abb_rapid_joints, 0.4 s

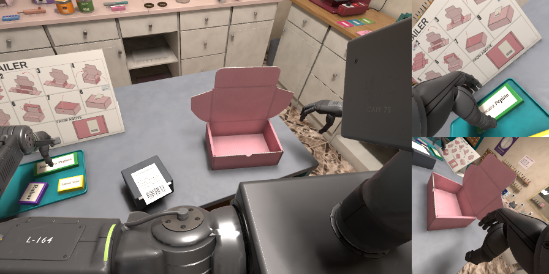R joints 57 79 -59 125 83 -45 2, 463 -229 154, 13 12 -98, 72 67 17, 58, tips 13 4 105, 17 74 105, 4 74 105, -11 75 103, -23 76 92. L joints 57 89 -72 80 84 -38 13, 476 606 72, 0 0 -100, -95 -30 0, 68, tips 13 1 104, 18 -80 105, 3 -79 105, -11 -80 102, -23 -80 89. Torso joints 737. Base. Camera -29 213 685, 65 -12 -75, -13 -99 5
T_ROB_R: MoveAbsJ [57.4,78.9,-59.5,124.8,82.9,-45.0,1.7], vmax, fine, tool0;
T_ROB_R: g_MoveTo 57.6;
T_ROB_R: Set_thumb [12.8,4.1,104.5];
T_ROB_R: Set_index [17.3,74.4,105.5];
T_ROB_R: Set_middle [3.7,74.2,105.0];
T_ROB_R: Set_ring [-10.6,74.6,102.6];
T_ROB_R: Set_little [-22.7,75.5,91.5];
T_ROB_L: MoveAbsJ [56.8,88.6,-72.0,79.9,84.3,-38.4,12.8], vmax, fine, tool0;
T_ROB_L: g_MoveTo 67.5;
T_ROB_L: Set_thumb [12.6,0.7,104.3];
T_ROB_L: Set_index [17.8,-79.5,105.0];
T_ROB_L: Set_middle [3.4,-79.3,105.3];
T_ROB_L: Set_ring [-10.8,-80.1,102.3];
T_ROB_L: Set_little [-22.8,-80.3,89.2];
Set_torso [736.5];
Set_base [0.0,0.0,0.0];

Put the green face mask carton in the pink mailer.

T_ROB_R: g_MoveTo 57.4;
T_ROB_R: Set_thumb [12.9,4.5,104.5];
T_ROB_R: Set_index [17.2,74.3,105.5];
T_ROB_R: Set_middle [3.7,74.4,105.0];
T_ROB_R: Set_ring [-10.6,74.8,102.6];
T_ROB_R: Set_little [-22.8,76.1,91.6];
T_ROB_L: MoveAbsJ [52.7,85.3,-74.5,76.2,84.4,-31.6,12.9], vmax, fine, tool0;
T_ROB_L: g_MoveTo 67.9;
T_ROB_L: Set_thumb [12.5,0.7,104.3];
T_ROB_L: Set_index [17.8,-79.7,105.0];
T_ROB_L: Set_middle [3.3,-79.1,105.3];
T_ROB_L: Set_ring [-10.8,-80.2,102.3];
T_ROB_L: Set_little [-22.9,-80.4,89.2];
Set_base [0.0,0.1,0.0];
